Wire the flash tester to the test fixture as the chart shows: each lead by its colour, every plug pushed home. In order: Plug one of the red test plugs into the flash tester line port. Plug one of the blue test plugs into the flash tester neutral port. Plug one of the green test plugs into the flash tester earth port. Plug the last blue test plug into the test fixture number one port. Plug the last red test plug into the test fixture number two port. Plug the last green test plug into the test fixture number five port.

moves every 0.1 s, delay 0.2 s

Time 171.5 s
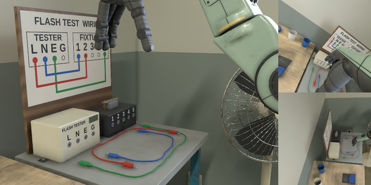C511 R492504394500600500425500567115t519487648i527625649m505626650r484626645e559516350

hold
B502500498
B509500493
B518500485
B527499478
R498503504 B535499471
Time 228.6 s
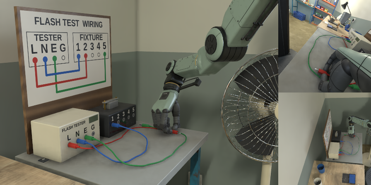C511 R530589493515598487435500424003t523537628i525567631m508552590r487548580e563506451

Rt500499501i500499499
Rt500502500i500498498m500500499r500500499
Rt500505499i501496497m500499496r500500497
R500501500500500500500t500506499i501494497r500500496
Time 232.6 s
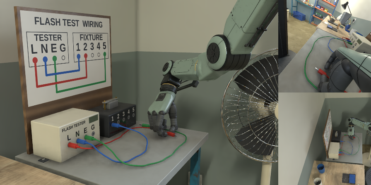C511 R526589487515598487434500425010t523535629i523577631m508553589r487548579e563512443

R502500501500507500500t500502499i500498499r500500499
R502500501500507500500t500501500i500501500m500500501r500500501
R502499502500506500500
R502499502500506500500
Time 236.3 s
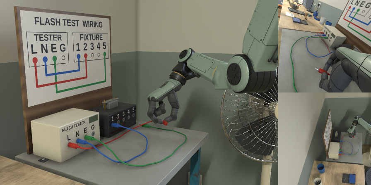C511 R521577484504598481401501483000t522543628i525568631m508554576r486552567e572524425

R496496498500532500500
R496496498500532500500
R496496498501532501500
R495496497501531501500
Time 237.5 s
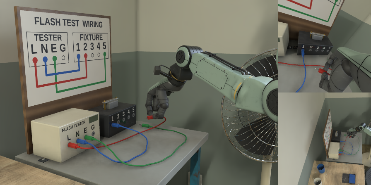C511 R512572482482598490467504594000t522543628i525568631m508554576r486552567e582533389

R481505503491528498500
R481505503491529498500
R481505503491529500500
R482505502491529501500
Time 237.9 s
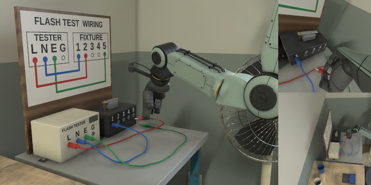C511 R504574483480597486508516598000t522543628i525568631m508554576r486552567e574532397

R483506502491528502500
R485506503493522502500
R488505504496515501500t502510496i502488493
R489506504498508501500
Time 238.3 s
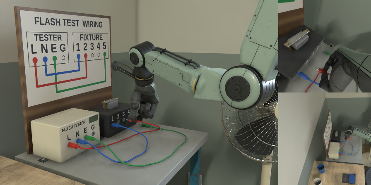C511 R496576484471594483547529583000t522543628i525568631m508554576r486552567e563528406

R489508505
R493506504
hold
hold
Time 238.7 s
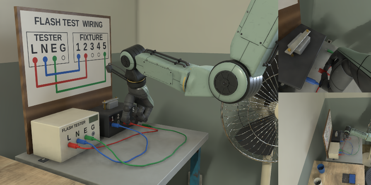C511 R491579486468593484555532577000t522543629i524568631m508554576r486552567e558526410

hold
R498500501500499500500
R496500503500498501500
R495500504
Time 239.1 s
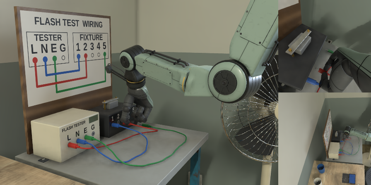C511 R491580487468593484555532577000t522543629i524568631m508554576r486552567e557526411

R495500503
R494499503500501500500
R494499503500502499500
hold
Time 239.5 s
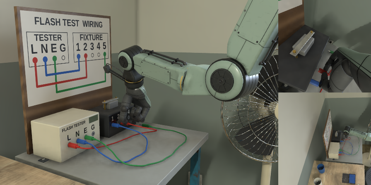C511 R488580488468593483554533578000t522543629i524568631m508554576r486552567e556525412

hold
hold
hold
hold
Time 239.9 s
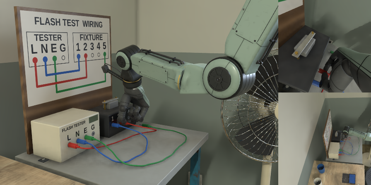C511 R488580488468593483555532577000t522543628i524568631m508554576r486552567e554524413

hold
R496500502500502499500t504515493i504483489r500500501
R494500503500504499500t504519489i505479485
R492499504499504499500t504520489
R492499504499503499500i505478485
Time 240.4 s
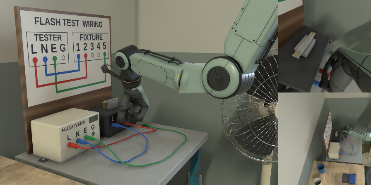C511 R487579489469594484557532576000t522543628i524568631m508554576r486552568e554524413

R491499505500503499500r500500499
R490499506
R490499506500501500500
hold
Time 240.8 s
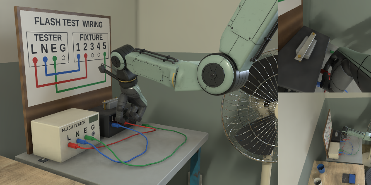C511 R485579489469594485561532573000t520544628i524568631m508554576r486552568e551522415

Rt506520489i505479486
hold
R495499503500499501500
R500499502501494502500
R504499500502490503500
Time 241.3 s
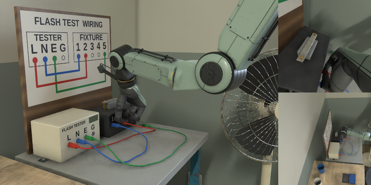C511 R485580490470594485562532572000t519544628i524568631m508554576r486552567e550522416

R504499499501493502500
hold
hold
Rt502516491i503484490
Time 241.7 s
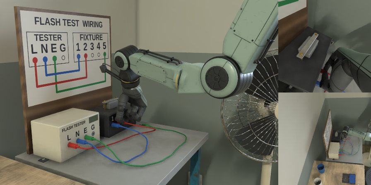C511 R485580490468593483553532578000t521544628i524568631m508554576r486552567e554524414

Rt501506497i501494497
Rt500499500i499500500
Ri499500500
Rt500499500i500501500
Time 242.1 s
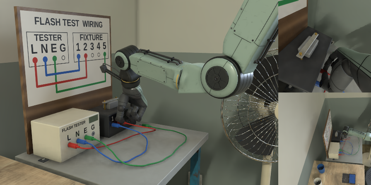C511 R486579490468593483553532578000t522543628i525568632m508554576r486552567e554524414

hold
Rt500497499i500503499
R501500500t500493500i499508499m500499504r500498504
Rt500493500i499507499m500499508r500497507
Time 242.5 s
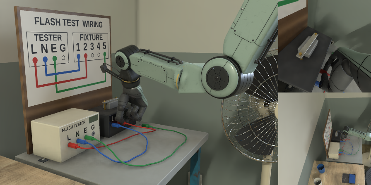C511 R486579489468593483553532578001t522542629i524570632m508554576r486552567e554524414

Rt500497501i499503500m500498509r500497508
Rt501501501m500500507r500499507
R500500500i500499500m500500505r500500505
Rr500500503
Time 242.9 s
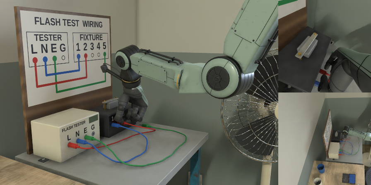C511 R486579489468593483553532578010t522535628i523577631m508552584r487549574e554524414

Rm500500502r500500502
hold
R501498500
R506488502
R513479505501499500500
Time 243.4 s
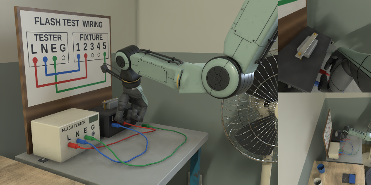C511 R486579489468593483553532578008t523537629i523576631m508552589r487548579e554524413

R523480508506497501500
R531488511512496502500
R534496516515495502500
R532501521516494503500
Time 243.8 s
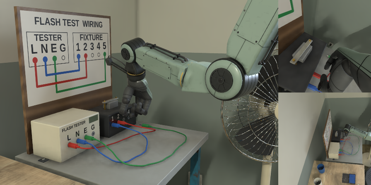C511 R492572492468594486551529581008t523537629i523576631m508552589r487548580e558525412

R530505524516494504500
R528507525516495504500
R523506521513496503500
R517504514510497503500
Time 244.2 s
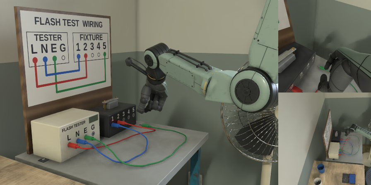C511 R506572501464593505543512590008t523537629i523576631m508552589r486548580e570530403

R509502507
hold
hold
hold
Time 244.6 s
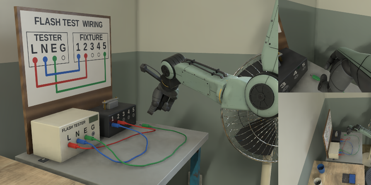C511 R513573508460590516538501592008t523537629i523576631m508552589r486548580e576532398

hold
hold
R496508501499501497500
R491516503498503494500
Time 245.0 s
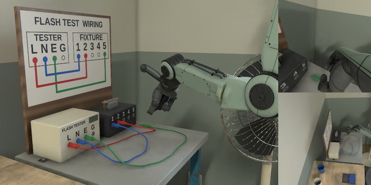C511 R513574509460590517538500592008t523537629i523576631m508552589r486548580e576532398

R487521505497504492500
R487522506496504491500
R492519504497503494500
R497515501499501497500
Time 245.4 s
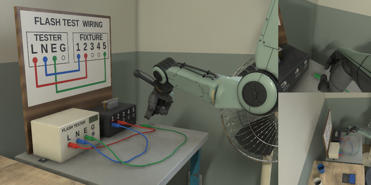C511 R510580510467593515542500591008t523537629i523576631m508552589r486548580e571531402

R500513499
R500511499
R500507500
hold
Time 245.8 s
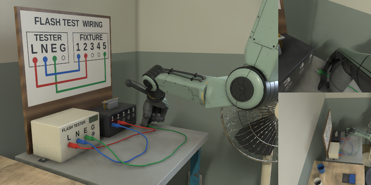C511 R508588510474596513544500590008t523537629i523576631m508552589r486548580e567529406

hold
Rt499501500i500498500
Rt500504500i501495500
Ri501495500
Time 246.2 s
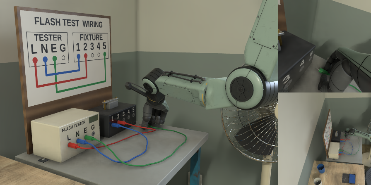C511 R508589511474595513544500590008t523537629i523576631m508552589r486548580e567529406

Ri501494500
Rt500503500i501495500
Ri500495500
Rt500500499i500499499
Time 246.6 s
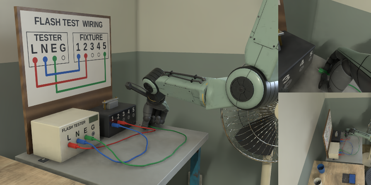C511 R508589510474595513544500590001t523541629i525569631m508552589r486548580e567529406

Rt500502497i500497497m500500498r500500498
R500501500t500505496i501495496m500500496r500500496
hold
Rt501506498i501495498m500500496r500500496
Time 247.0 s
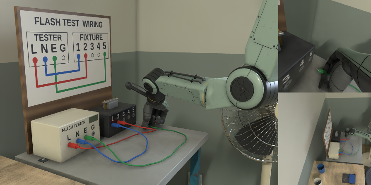C511 R508589510474595513544500590000t522541628i525568630m508552588r486549578e567529406

Rt501505499m500500496r500500497
Rm500500496r500500497
Rm500500496r500501497
hold
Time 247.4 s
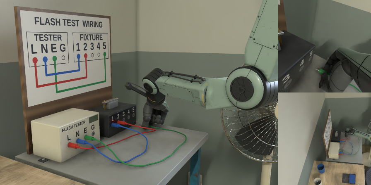C511 R508590510474595513544500590000t522542628i525568630m508552583r487549574e567529406

R500499500t501506498i501493497m500500497r500501497
R500495500t502509496i502490495m500501497r500501497
R500490500500501500500t501510495
R498484499500505500500t501511495i502489494m500501498r500501498
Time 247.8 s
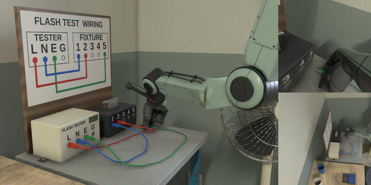C511 R508589511474595513544500590000t522542628i525567631m508552579r486550571e567529406

R496480498499509500500m500501499r500501499
R495479497499511499500
R495481498500510499500
R492492502500506500500
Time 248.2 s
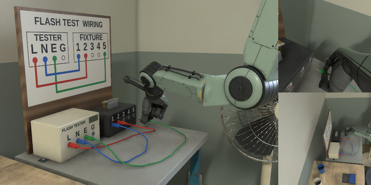C511 R507583510474595515551500586000t522542628i525567631m508554576r486551568e566529407

R492504504
R495505503
hold
hold
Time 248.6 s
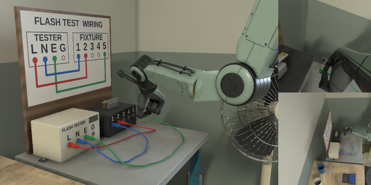C511 R505579511476596518559500581000t522542628i525567631m508554576r486551568e561527410

hold
R498500501500498500500
R496500503499496499500
R495500504
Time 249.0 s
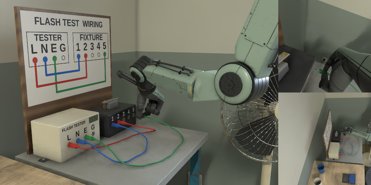C511 R504579511476596517559500581000t522542628i525567631m508554576r486551568e561527410

R495500504
R494499503501501501500
R494499502501503501500
R496499501500502500500
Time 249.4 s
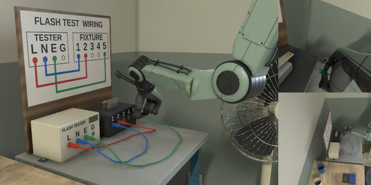C511 R502580512477596516556500583000t522542628i525567631m508554576r486551568e560526412

hold
hold
R496500502500502500500t503513495i503486492
R494500503500504500500t504519490i504481487
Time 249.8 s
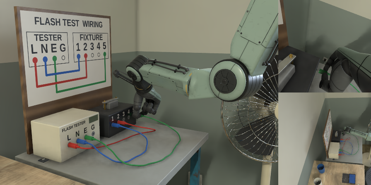C511 R501579513477596517558500581000t521542628i525567631m508554576r486551568e558525413

R492499504500504500500t505520490i505479486
R492500505500503500500t505521489
R491499506500503500500
R490499506500503500500
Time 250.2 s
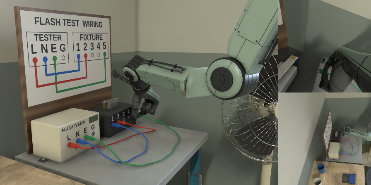C511 R500580513478596517562500579000t521543628i525567631m508554576r486551568e556524414

R490499506
hold
Rt506521489
R493499503
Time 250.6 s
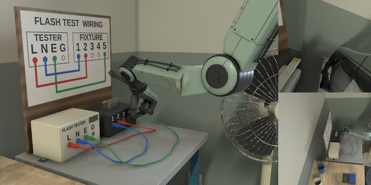C511 R499580514479596518565500576000t520543628i524567631m508554576r486551568e554523416

R494499503501499500500
R499499501500494500500
R504498500500490500500
R505498500500493500500
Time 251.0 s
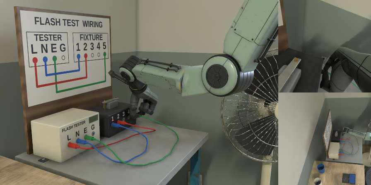C511 R499580514478596519564500577000t520543628i524567631m508554576r486551568e554523416

R504499499
hold
R502499499500500500500
R503499499t502516492i503484490
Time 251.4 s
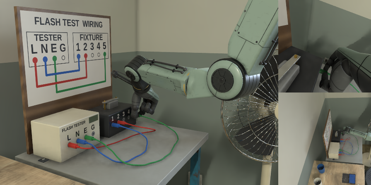C511 R499580514476596516556500583000t521543628i524567631m508554576r486551568e558525414

Rt501505497i501494497
Rt500499500i499500500
R501499499i499501500
R501500499
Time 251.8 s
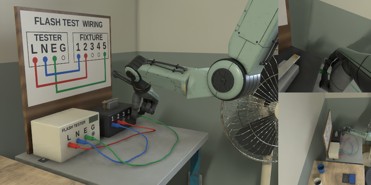C511 R499580514477596516556500583000t522543628i526567632m508554576r486551568e558525414

Rt500500499i500501499
Rt500497499i500503499
Rt500493500i499509499m500499504r500499503
Rt500493500i499507499m500499507r500498507
